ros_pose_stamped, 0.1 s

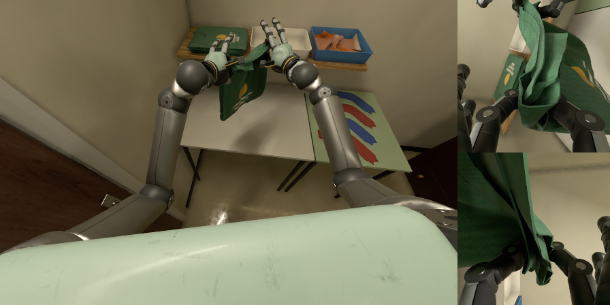R 775 -228 1333, 95 29 -7, 6 4 100, 1, tips 0 -11 146, 23 78 145, 0 7 148, -23 78 145. L 670 -75 1333, 80 -48 -35, -49 -19 -85, 2, tips 0 13 146, 23 -78 145, 0 -6 148, -23 -78 145. Base. Head -6 59. Camera 123 -10 1653, 51 -6 -86, -11 -99 0
right_pose: {position: {x: 0.7751, y: -0.2278, z: 1.3333}, orientation: {x: 0.429, y: 0.591, z: 0.546, w: 0.410}}
right_gripper: {position: 0.0009}
right_thumb: {thumb_x: 0.0000, thumb_y: -0.0112, thumb_z: 0.1456}
right_index: {index_x: 0.0230, index_y: 0.0779, index_z: 0.1455}
right_middle: {middle_x: 0.0000, middle_y: 0.0073, middle_z: 0.1478}
right_ring: {ring_x: -0.0230, ring_y: 0.0780, ring_z: 0.1452}
left_pose: {position: {x: 0.6701, y: -0.0750, z: 1.3332}, orientation: {x: -0.549, y: 0.612, z: -0.544, w: 0.165}}
left_gripper: {position: 0.0015}
left_thumb: {thumb_x: 0.0000, thumb_y: 0.0130, thumb_z: 0.1458}
left_index: {index_x: 0.0230, index_y: -0.0779, index_z: 0.1452}
left_middle: {middle_x: 0.0000, middle_y: -0.0062, middle_z: 0.1476}
left_ring: {ring_x: -0.0230, ring_y: -0.0775, ring_z: 0.1451}
base: {forward: 0.0000, left: 0.0000, turn_left: 0.000}
head: {pan: -0.110, tilt: 1.026}

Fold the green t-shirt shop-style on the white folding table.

right_pose: {position: {x: 0.7891, y: -0.2161, z: 1.3849}, orientation: {x: 0.387, y: 0.620, z: 0.573, w: 0.371}}
right_gripper: {position: 0.0000}
right_thumb: {thumb_x: 0.0000, thumb_y: 0.0231, thumb_z: 0.1230}
right_index: {index_x: 0.0230, index_y: 0.0778, index_z: 0.1455}
right_middle: {middle_x: 0.0000, middle_y: -0.0413, middle_z: 0.1066}
right_ring: {ring_x: -0.0230, ring_y: 0.0783, ring_z: 0.1449}
left_pose: {position: {x: 0.6591, y: -0.0848, z: 1.3838}, orientation: {x: -0.560, y: 0.583, z: -0.542, w: 0.229}}
left_gripper: {position: 0.0000}
left_thumb: {thumb_x: 0.0000, thumb_y: -0.0221, thumb_z: 0.1231}
left_index: {index_x: 0.0230, index_y: -0.0778, index_z: 0.1453}
left_middle: {middle_x: 0.0000, middle_y: 0.0417, middle_z: 0.1068}
left_ring: {ring_x: -0.0230, ring_y: -0.0783, ring_z: 0.1452}
base: {forward: 0.0001, left: -0.0001, turn_left: 0.000}
